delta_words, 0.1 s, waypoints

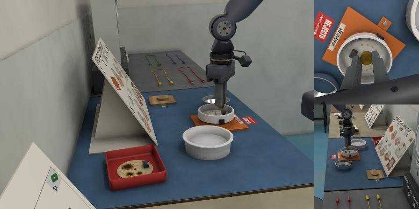R 180 321 894, 0 100 -1, -55 -1 -83, 20. Base. Camera 1225, -2 34 94, 100 5 0

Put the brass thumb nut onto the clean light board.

R left 10 down 13 away 18 ccw 14 close 20 B501500500
